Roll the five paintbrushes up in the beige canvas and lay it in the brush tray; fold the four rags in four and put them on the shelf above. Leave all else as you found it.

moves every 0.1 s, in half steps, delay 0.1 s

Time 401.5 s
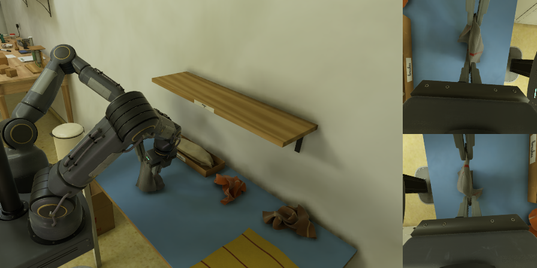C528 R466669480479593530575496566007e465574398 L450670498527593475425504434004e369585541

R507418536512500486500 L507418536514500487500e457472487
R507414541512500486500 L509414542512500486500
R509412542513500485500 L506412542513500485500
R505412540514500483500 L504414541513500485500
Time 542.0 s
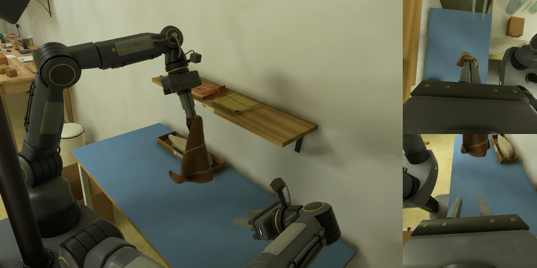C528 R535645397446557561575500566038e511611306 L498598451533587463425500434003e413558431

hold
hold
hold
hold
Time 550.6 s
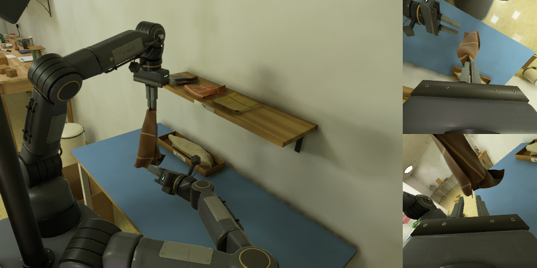C528 R466651456430513570562558552028e532632342 L464603478500600500412500548003e417561417

R492500502500502500500
hold
hold
hold
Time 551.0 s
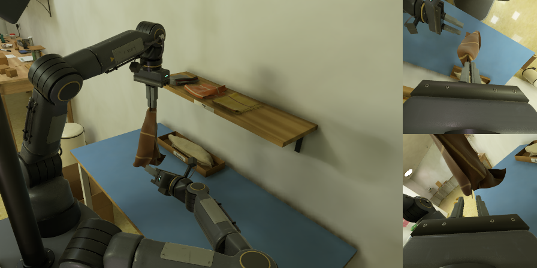C528 R465652457431512572563559551028e532634343 L464603477500600500412500548003e417562417

hold
hold
hold
hold
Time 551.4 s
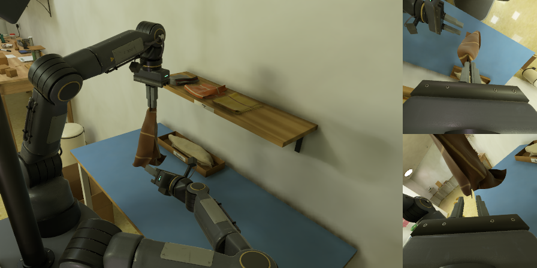C528 R465652457431512572563559551028e532634343 L464603477500600500412500548003e417562417

hold
hold
R487500507500500500497
R477502512500500500496
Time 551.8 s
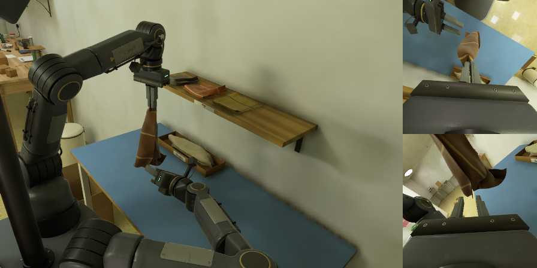C528 R465652457431512572563558551028e532633343 L464603477500600500412500548003e417561417

R471504518
R472504521
R477502521
R482502520500500500490
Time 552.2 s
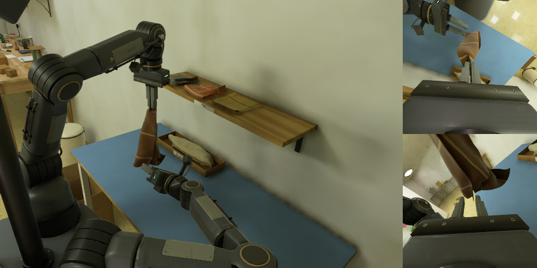C528 R460652461431511572563559551024e533635349 L464603477500600500412500548003e417562417

R489502512
R494502506500500500486
hold
R498500503
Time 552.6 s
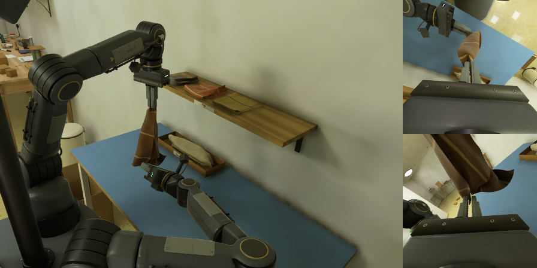C528 R458653464431511572563559551002e534636353 L464603478500600500412500548003e417561417

hold
R498502503
hold
R498502503
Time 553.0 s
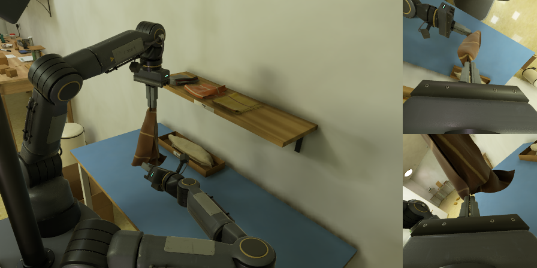C528 R458653464431511572563559551002e534636353 L464603477500600500412500548003e417561417

hold
hold
hold
hold
R515492481495498488500 L496504500496486500500
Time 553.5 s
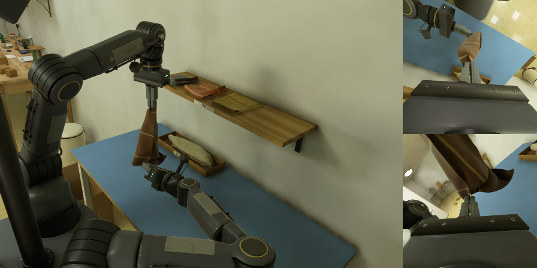C528 R458654465431511572563559551002e534636354 L464603477500600500412500548003e417561417

R533484461491494479500 L494508499493474501500
R542480455490492474500 L493510496493470501500
R540480458490490474500 L496512495493470501500
R539478460489490475500 L495512497492470502500
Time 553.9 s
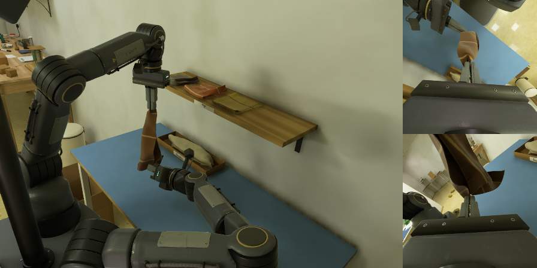C528 R465651457431526568569552550002e532621347 L464605477500600496405501532003e419562417

R536478461490490476500 L495510497492472502500
R535478462490490474500 L494510494493470501500
R537476463490490474500 L495510493491470500500e517510498
R533474466489492475500 L494510494491470500500
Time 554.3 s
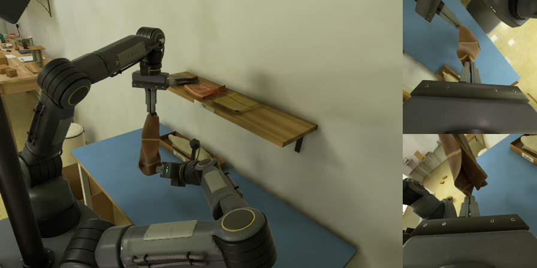C528 R474646449433544560574542552002e524603339 L463607476500599490401501510003e422564417

R532474468489492475500 L496512495492470502500
R528474470490490474500 L494510494492470502500
R530472471490490474500 L494510494493470501500
R527472472490492476500 L494510494492472498500
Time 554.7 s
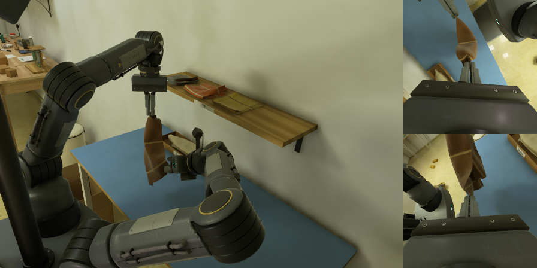C528 R481641442439560552578532554002e515589336 L463610475502599484401500488003e425566417

R526472474490492476500 L495510493490476497500
R526470474490490474500 L495512493490476497500
R525468475490490474500 L498512492491474495500
R524468477490492474500 L496510491491474495500e489494496
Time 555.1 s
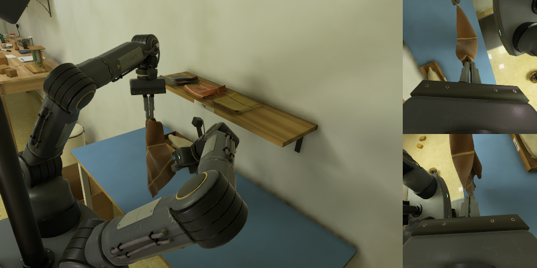C528 R487635436448574543579522557002e507580334 L462612473508597479405501470003e425566416

R523466476490492474500 L497510489491474495500e478486499
R522464478489490475500 L497510489493476496500e481490496
R523464479489490475500 L497510489493476496500
R522464480489492475500 L497510489491474495500
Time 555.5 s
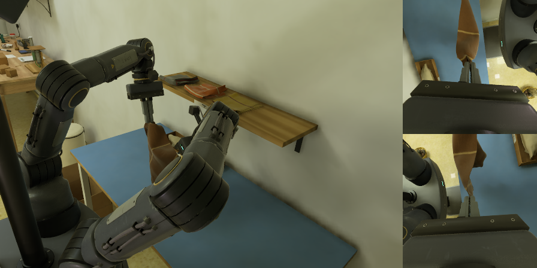C528 R492628432459584536579513560002e500573335 L462614471514596475411502455003e422564415

R520462481490492474500 L498510487491474495500
R519460483490490474500 L498510487491476495500e486496492
R516462484490492476500 L498510487490478497500e476488498
R509476491494496485500 L498504492494486499500e479490500
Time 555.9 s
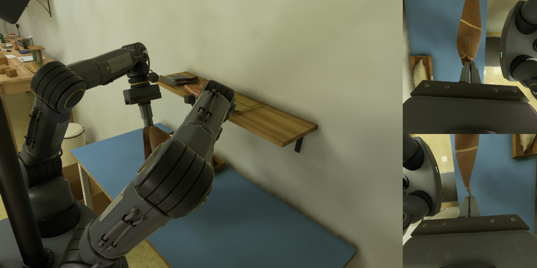C528 R498619427476594525576502565002e494568337 L462617469523593472422501437003e421564412

hold
hold
hold
hold
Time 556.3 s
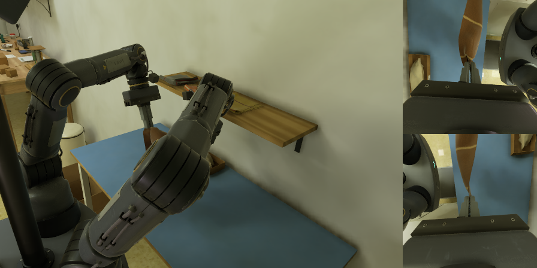C528 R499618427479595523575500566002e492567337 L463618468524593472425500434003e418563412

hold
R496500500
hold
R496500500
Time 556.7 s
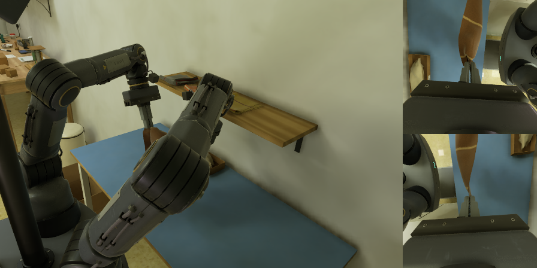C528 R499618427479595524575500566002e492567337 L462618468524593472425500434003e418563412

hold
hold
hold
hold
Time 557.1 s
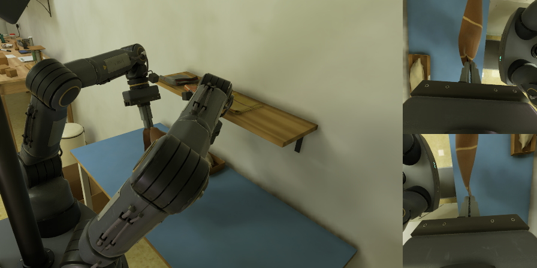C528 R499618427479595524575500566002e492567337 L462618468524593472425500434003e418563412

hold
hold
hold
hold
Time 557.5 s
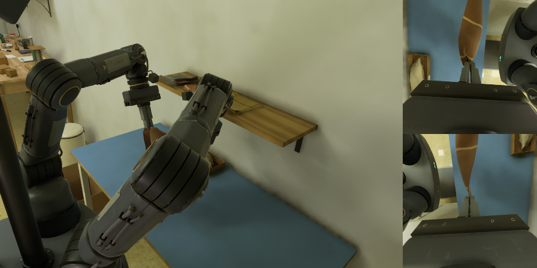C528 R499618427479595524575500566002e492567337 L462618468524593472425500434003e418563412

hold
hold
hold
hold
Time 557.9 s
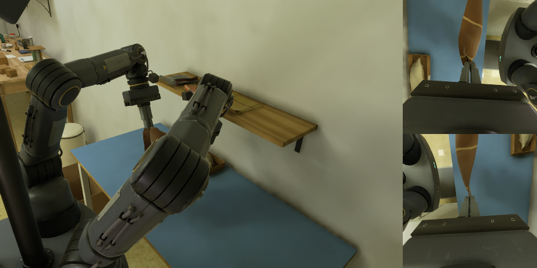C528 R499618427479595524575500566002e492567337 L462618468524593472425500434003e418563412

hold
hold
Le476486510
Le454474520
Le446472527
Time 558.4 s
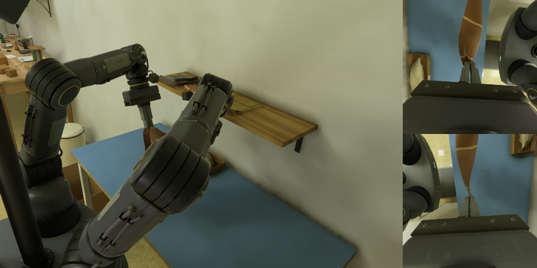C528 R499618427479595524575500566002e492567337 L463618468524593472425500434003e416562413

L496500500501498498500e447474530
R488502489 L487502490e448480515
R469508469 L467508472e450488488
R457512453e387454480 L455514458
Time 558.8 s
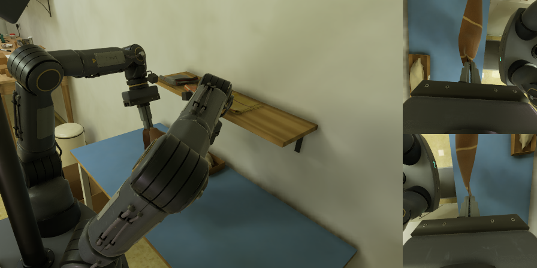C528 R498618426479595524575500566002e491566336 L462618467525593472425500434003e405557418

R462512458498498499500e340438520 L460514466
R473514475e335444561 L472512477
R482510487500500500500e384470552 L480510487
R485510487e433488525 L483508486
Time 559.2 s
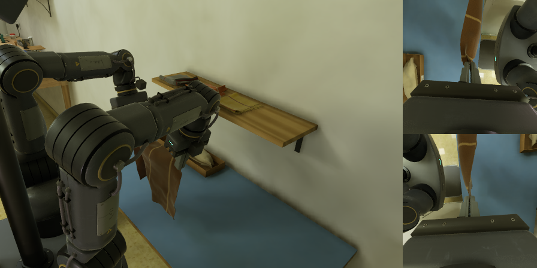C528 R491621418480595523575500566002e461555340 L454621460525593472425500434003e397556412

R483508481 L482508483
R479516477 L478516478
R474524472 L471524474
R475530475 L474530476
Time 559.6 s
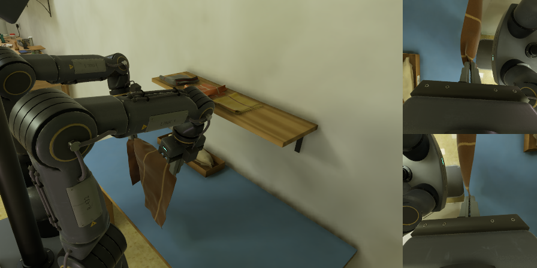C528 R487624415479595523575500566002e449554343 L450624457525593472425500434003e394557409

R481534480 L482534483
R493538492 L491538492
R500538500e515500502 L500540500
R504542505e529498502 L504542505
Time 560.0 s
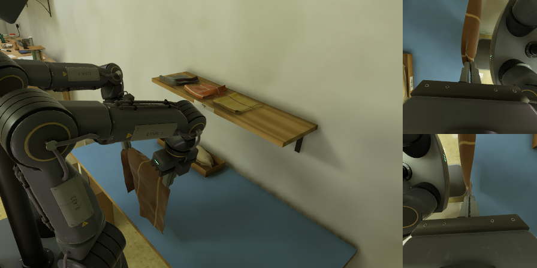C528 R484631411480595523575500566002e444554343 L447631453525593472425500434003e392558405

R508544507 L507544508
R511544509500500500500 L510542510501500498500e517494523
R513538510496500503500e597516470 L512536511504500497500e512496520
R514532512e648540441 L514532512505500496500e514498517
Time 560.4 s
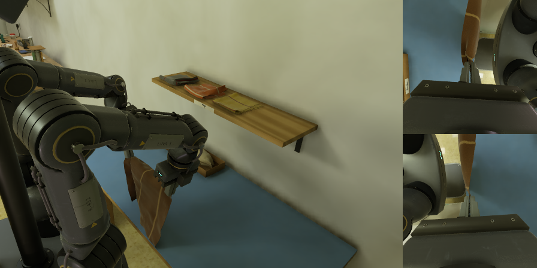C528 R485640412479595523575501566002e454554342 L448640455525593472425500434003e396557409

R521528519499500502500e670564437 L518532517506500494500
R525532525499500502500e649566471 L525534521506500494500
R529536530498500503500e613554506 L530536528506500494500
R534540533496500503500e594548525 L533538535507498492500
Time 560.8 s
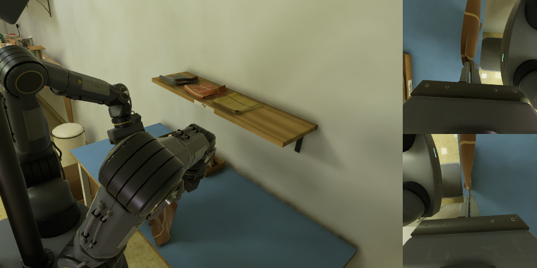C528 R490648416477595521575504566002e486565333 L453648458528593475425505434003e401557414

R536544534496500503500e584548534 L535542536507498492500
R538546535495500504500 L538546535507500492500
R539546536 L539546536508500491500e544508548
R539548536497500501500 L539546536509500489500e537510548
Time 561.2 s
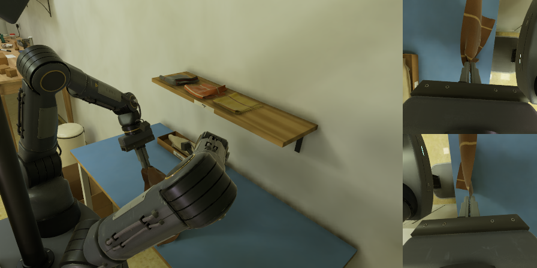C528 R498657423473595518574508566002e505576339 L461657466533592479425512434003e411558422

R539548536497500501500 L538548538509500489500
R539550536499502502500 L538550538510500490500
R541552537499502502500 L541552537511498488500
R543550538499500502500 L543550538511498488500
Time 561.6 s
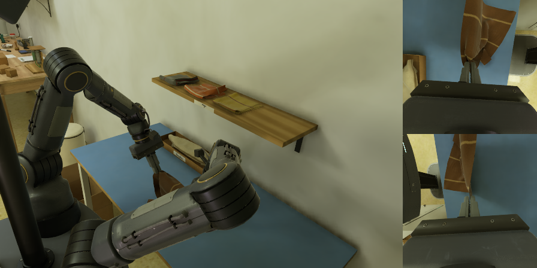C528 R506666430472595516574511566002e516586348 L468666473538591484426520435003e420561432

R540546539497500501500 L538546538510500487500
R538546535497500501500 L537544537510500487500
R534542533499500502500 L536540534510500487500
R533536530498500503500 L533536530510500490500
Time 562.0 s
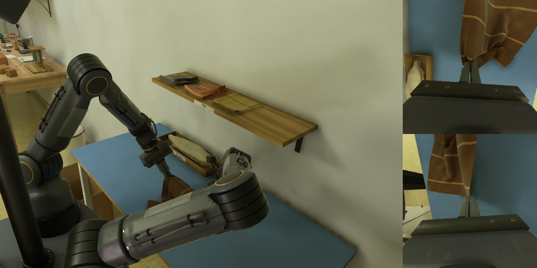C528 R516678439470594514574514566002e523596358 L479678482547588491429532437003e429567441

R532534529496500503500 L530534528510500490500
R528532527496500503500 L528532527509500489500
R528530527 L528530527510500487500e531532527
R527528525498500503500 L527528525511500488500
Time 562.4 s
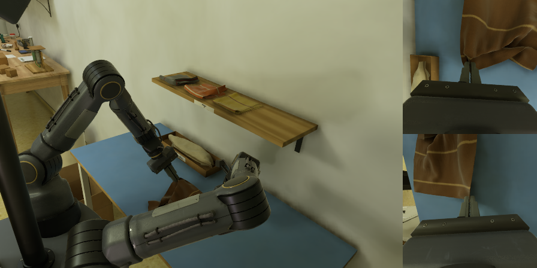C528 R523686446468594512574517565002e527605366 L486686488553585497431541440003e436573449

R526526524498500503500 L526526524511500488500
R522524522496500503500 L524522523509498489500
R518518517 L518518517508498491500
hold
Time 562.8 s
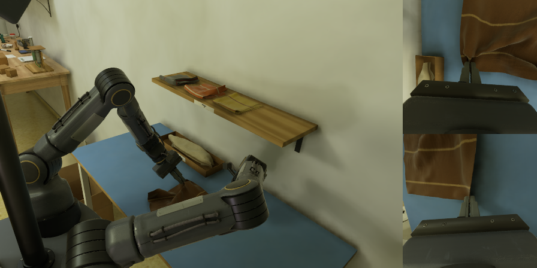C528 R529692451465593510573520565002e529612373 L492692493560580503435551443003e441579452

R500500500500500500500
hold
L497498501
hold
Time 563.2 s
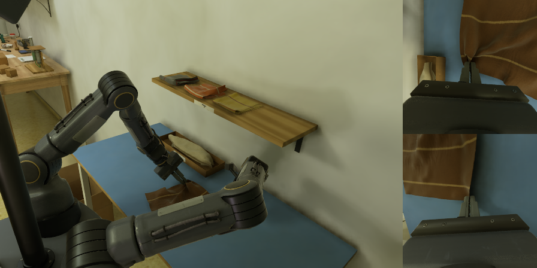C528 R530693452465593510573521565002e529613375 L493693494561579505437553444003e443581453

hold
R500496500 L500498500
hold
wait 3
R498502499 L508500511507500492500
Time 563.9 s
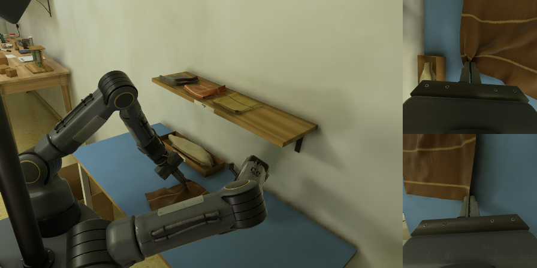C528 R531693452465593510573521565002e529613375 L493693494561579505437553444003e443581453

R498504499 L519500520512500486500
R500506500 L520502522514500483500
R500504500 L515500518514500483500
R500502500 L510500515514500483500
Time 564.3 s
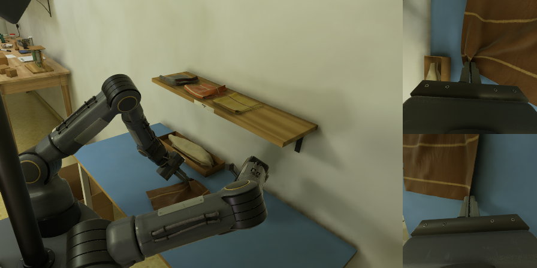C528 R531694452465593510573521565002e529614375 L497694498567573510441561448003e446584453

R500500500500500500510 L506498510514500483510
R502500501500500500508 L502498505510500490500
R503498502500500500518 L499498502505500496523
R506496501 L497496501
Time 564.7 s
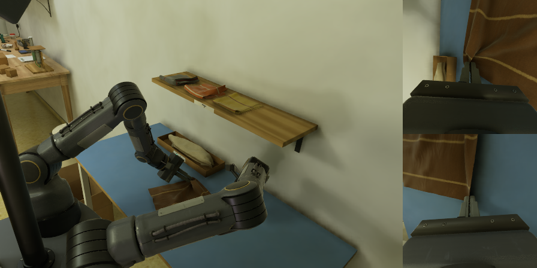C528 R531695452465593510573521565002e529615376 L498694500575565516448572454008e450588451

R506496501501500498512 L492500498499500502506
R507492495507500492500e503496479 L485494498
R511484485513500485500 L475484495
R515474477517500482500 L464470494
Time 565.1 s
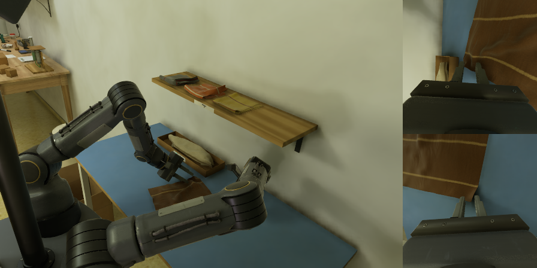C528 R533694452467594512574518565022e529615375 L498692500575564516448572454027e449587451

R517470473518500480504 L459462491e474466493
R516470475518500480500 L461464492
R511476481514500483504 L467474489499500502506
R502482488505504487500 L475486488495502513500
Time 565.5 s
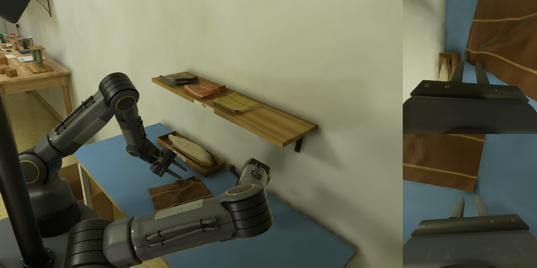C528 R537689447480595524575499566026e528607362 L490686499575564516448572454028e444580450

R495488493497508494504 L482496487493504526509
R488490493493510496500 L485498489492504530500
R483492490490510497504 L486498488493504533504e473478494
R477492487490510497500 L488498489493504533500e486486488
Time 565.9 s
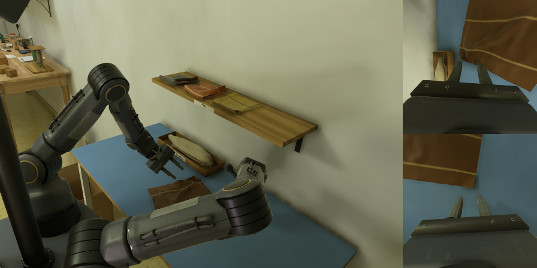C528 R537686445487596525578494563034e526601360 L486684496565575512437561452037e437574449

R473494487490510497504 L489498491492504530503e503498479
R468494487490510497500 L489500491492504530500e519510467
R462494486490510497504 L487500490493504533504
R458494485490508497500 L490500490493504533500
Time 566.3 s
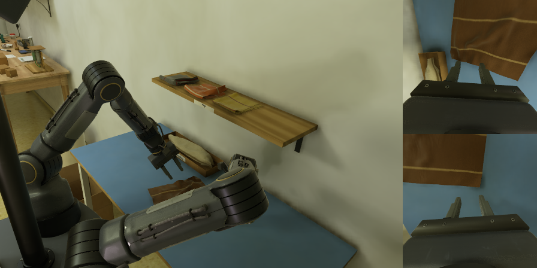C528 R531685442491598518582497557042e523595361 L484684494546589505424543452044e436572445

R451494486490508497504 L490500490490504534503
R445496488490510497500 L491502491490504534500
R442496488490510497504 L492500493491504532503
R435496489490510497500 L497500494491504532500
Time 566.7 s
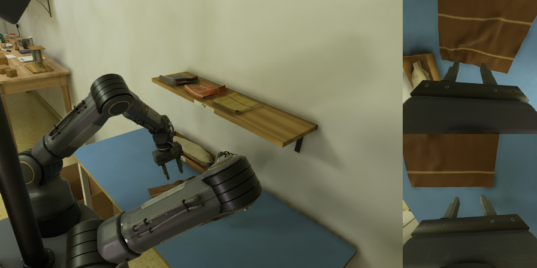C528 R522684440495599512586498551050e519589363 L483684492523597499414520452051e444579436

R434496491490508497500 L498500495492504530500
R456498496494506499500 L497500496496502519500
hold
hold
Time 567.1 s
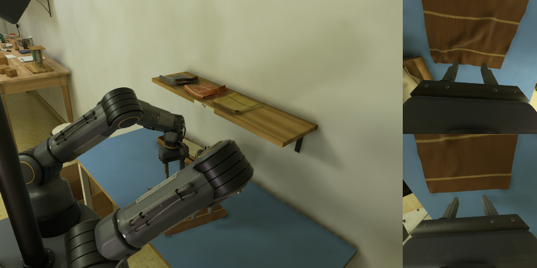C528 R510684438497600506589499546054e515584367 L482684491503600494411500454054e450586434

hold
hold
R492528509500502500500e514522519 L505528503500504500500
R488556516498504499500e521536540 L512556507502506501500
R488562521497506498500 L514564508503506502500
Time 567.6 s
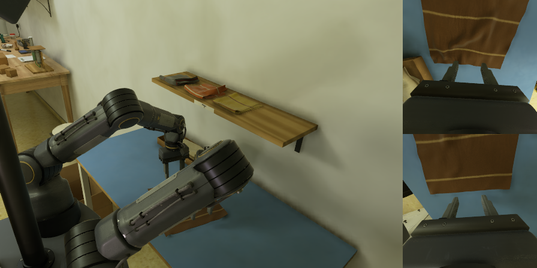C528 R510686438497600506589500545054e516586369 L483686491503600494411500455054e451587435

R491548516497506498500 L510550506503506499500
R491534511498506499500 L506534501503506499500
R494520506498506499494 L503520502503506499494
R496508503501504498500 L502512501500504500500
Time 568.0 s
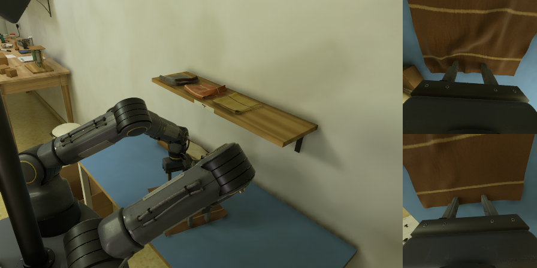C528 R508697442498600504591500541054e518592377 L486697493502600496409500459053e456594437

R497508501503502502490 L502510501497502498490
R497508501505500503490 L500510500495500497492
R497508501505500503490 L497510498495500497490
R498508499505500503490 L497510498495500497500
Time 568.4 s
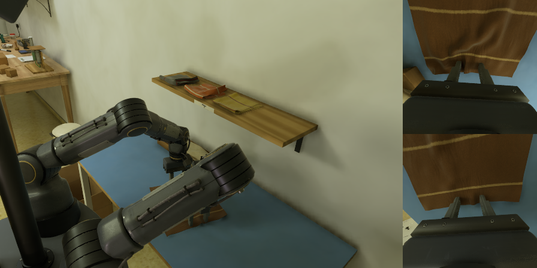C528 R508697443498600506592500540045e518592377 L486697493503600495408500460041e456595439

R498508499505500503490 L497510498494500499493
R497508496505500503493 L497510498494500499500
R497508496505500503490 L497510498495500497494
R497508496503500502500 L497510498493498496500
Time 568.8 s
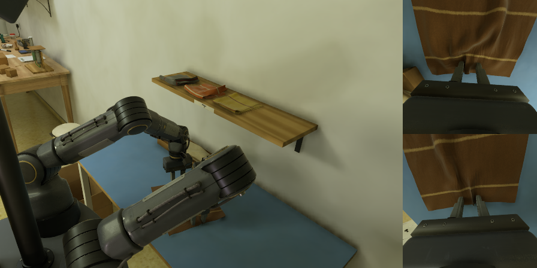C528 R508697443496599509592500540029e519592375 L486697493504600491408500461029e455594441

R497508496503500502490 L497510498492498498493
R498508499505500503490 L497510498494500499500
R499508497505500503492 L497510498495500497491
R499508497505500503492 L497510498495500497491
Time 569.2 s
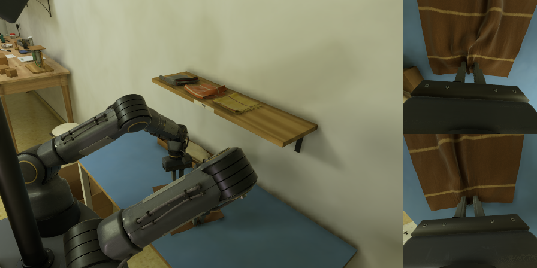C528 R508697443495599512592500540016e520592373 L486697493505599488408500460017e455594443

R497508496505500503500 L496510500494500499500
L497510498494500499500
R499508497503500502500 L497510498494500499500
hold
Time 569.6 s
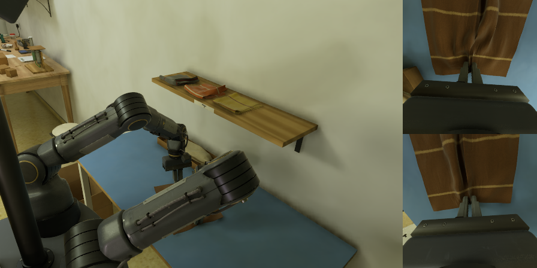C528 R508697443493598516592500540007e520592371 L486697493507598484408500460008e454593446

hold
hold
R497488494 L491490492502502501500
R495468488500502500500 L486470488
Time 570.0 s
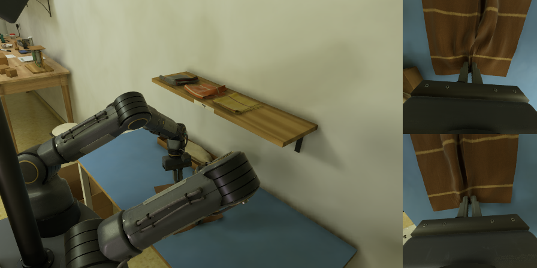C528 R508697443492598517592500539007e520593371 L486697493508598483408500460008e454593447

R493452484501504498495 L488454484504504500495
R492452482 L489452482504504500500
R491454479498504499500 L495452481505504503500
R491458479497504501500e486480472 L495458484505504503500
